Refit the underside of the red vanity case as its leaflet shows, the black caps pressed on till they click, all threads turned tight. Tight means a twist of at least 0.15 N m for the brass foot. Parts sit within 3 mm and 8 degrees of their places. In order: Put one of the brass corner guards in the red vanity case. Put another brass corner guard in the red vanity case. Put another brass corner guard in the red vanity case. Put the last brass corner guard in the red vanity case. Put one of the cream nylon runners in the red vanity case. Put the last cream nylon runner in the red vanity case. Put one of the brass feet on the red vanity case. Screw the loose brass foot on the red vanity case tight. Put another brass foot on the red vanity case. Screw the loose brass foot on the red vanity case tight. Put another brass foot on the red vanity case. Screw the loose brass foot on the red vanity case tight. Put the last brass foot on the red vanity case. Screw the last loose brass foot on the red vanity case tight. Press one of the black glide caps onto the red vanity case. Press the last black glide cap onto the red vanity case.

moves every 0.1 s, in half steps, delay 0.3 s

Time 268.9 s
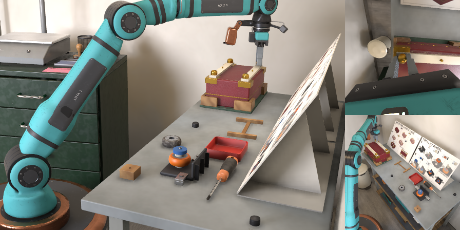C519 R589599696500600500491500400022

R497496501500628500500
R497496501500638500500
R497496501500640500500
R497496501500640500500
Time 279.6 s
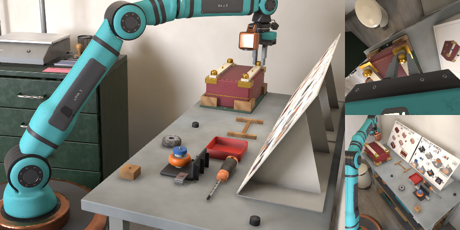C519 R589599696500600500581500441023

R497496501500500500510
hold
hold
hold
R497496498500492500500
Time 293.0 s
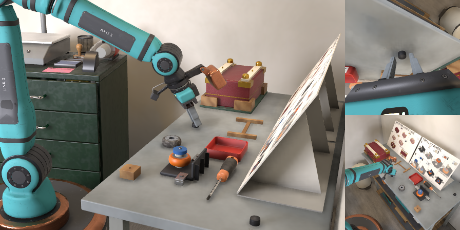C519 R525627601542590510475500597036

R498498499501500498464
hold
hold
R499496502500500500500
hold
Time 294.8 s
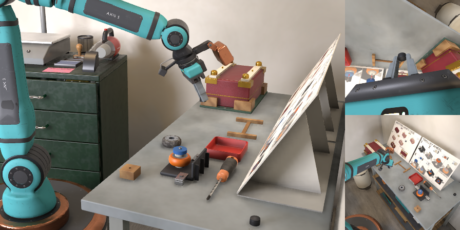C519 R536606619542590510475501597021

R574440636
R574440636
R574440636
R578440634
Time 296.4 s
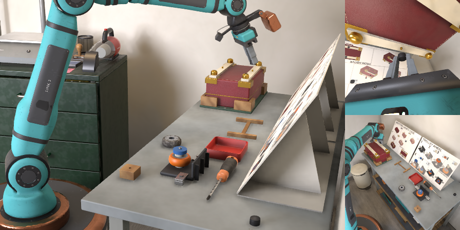C519 R580592671542590511475500597021

hold
R496506500
R496516500
R496524500
R497522501
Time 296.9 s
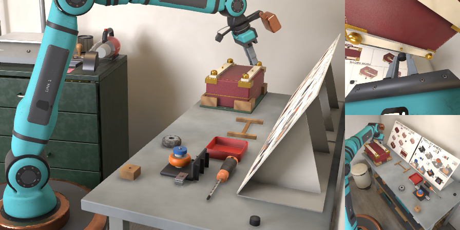C519 R580593671542590511475500597021

R497518501
R497514501
hold
hold
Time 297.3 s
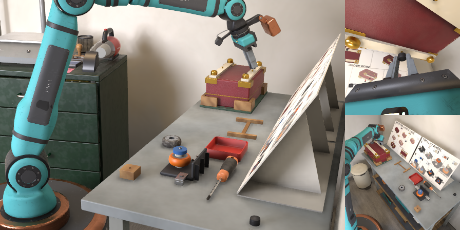C519 R580597671542590511475500597021

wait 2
R496502500
R496508500
R497512501
R497514501
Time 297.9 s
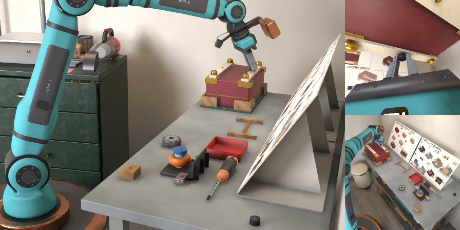C519 R580598671542590511475500597021

hold
hold
R496506500
R496502500
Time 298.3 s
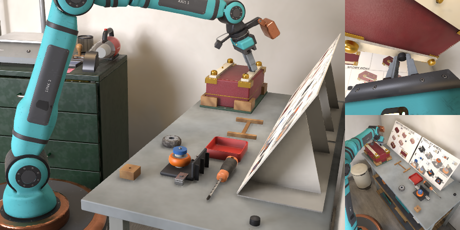C519 R580598671543590511475500597021

R496496500
R496490500
hold
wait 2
R496496500
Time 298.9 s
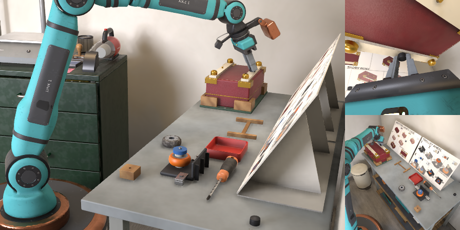C519 R580598671542590511475500597021

hold
hold
hold
R496496500500500500515
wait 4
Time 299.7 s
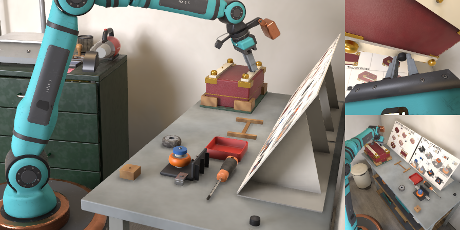C519 R580598671542590511475500597036

hold
R498466496
R496440484
R490436440500504500500
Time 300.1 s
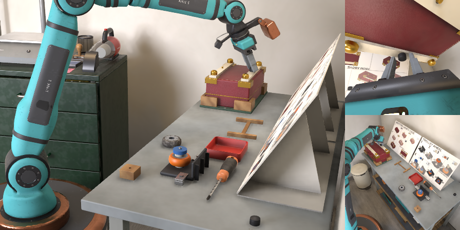C519 R580598671542590511475500597036

R481456393500510500500
R476480354499514502500
R471494335499516502500
R472500331499516502500
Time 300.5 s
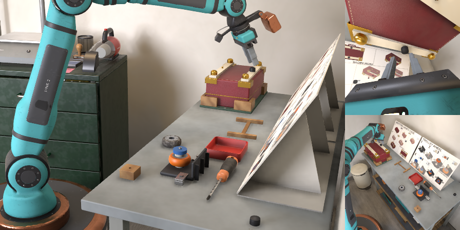C519 R578590661542590510478500598036

R471502328499516502500
R469502327499516502500
R470502325499518502500
R470502325500518500500
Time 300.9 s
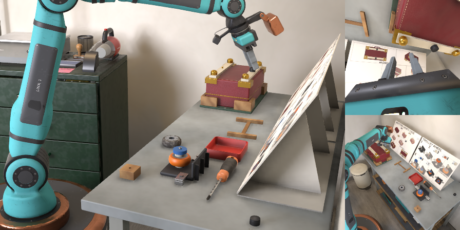C519 R575590637542591507485500599036

R471502328498518499500
R471502328498518499500
R471502328497516501500
R470502325497516501500
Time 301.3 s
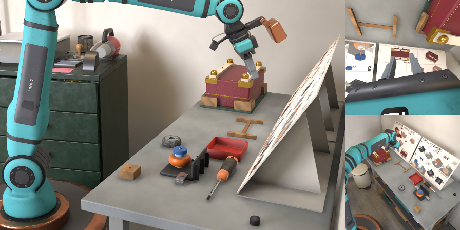C519 R571591610542591503495499600036

R470504325497516501500
R470502325498518499500
R470502325498518499500
R472502326498518499500
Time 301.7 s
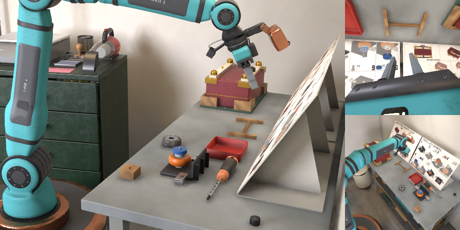C519 R566592582542591499504499600036

R472504326498518499500
R472504326498518499500
R470502325498516499500
R470502325498516499500
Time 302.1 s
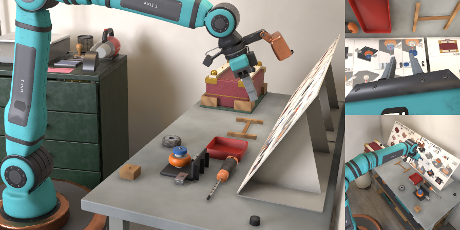C519 R562593554542591495513499599036

R470502325498516499500
R470504325497518498500
R473504325497518498500
R472502326497518498500
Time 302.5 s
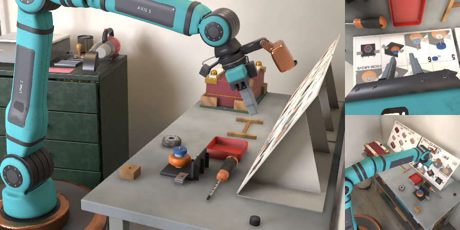C519 R558593527542590491522499598036

R472502326498518499500
R472502326498516499500
R472504326498516499500
R473514329498516496500
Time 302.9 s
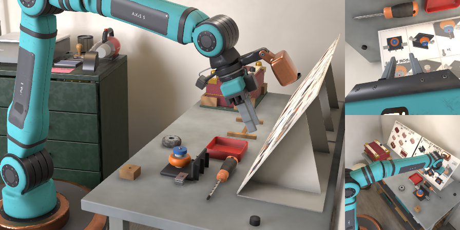C519 R554594499542590487531500595036

R475528340498516496500
R480560375
R485590416498508499500
R491596457
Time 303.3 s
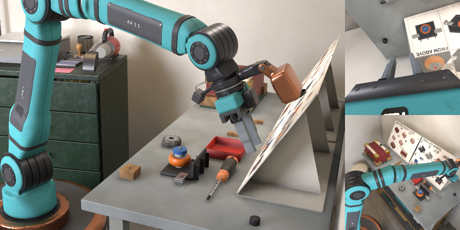C519 R550596472542589483539499592036

R495584481
R498554496
hold
R499508502
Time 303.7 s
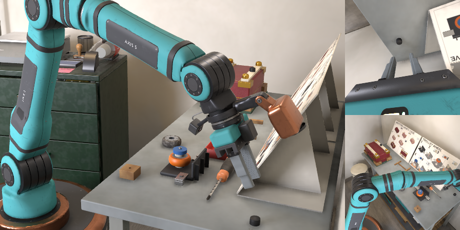C519 R548612461542589481543499591036

hold
hold
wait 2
R501496503
hold
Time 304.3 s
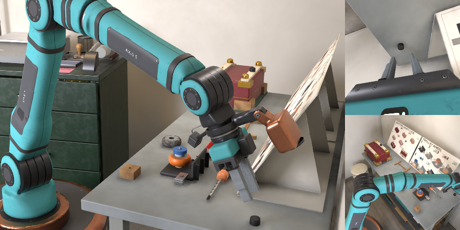C519 R548614461541589481543500590036

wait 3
R508518495
R516538489
R520556486
R517560487500502500500
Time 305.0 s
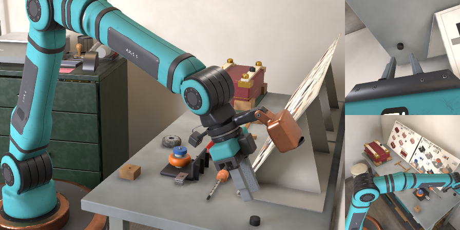C519 R548614461541589481543500590036

R510554492
R505546496
R500528500
R499514502
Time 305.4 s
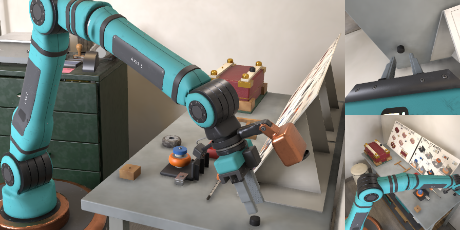C519 R551624459541589481543500590036

hold
hold
hold
R498498499500500500464
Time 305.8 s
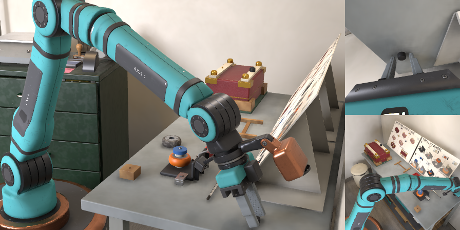C519 R552628459541589480543500590036

hold
hold
hold
hold
hold
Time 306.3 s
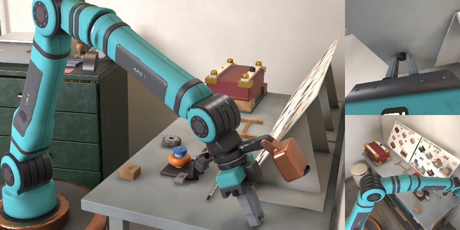C519 R552628458541589480543500590020

R492470505
R481444512
R448424532
R417424555500498500500
R415434591500496500500
R433446626500494500500
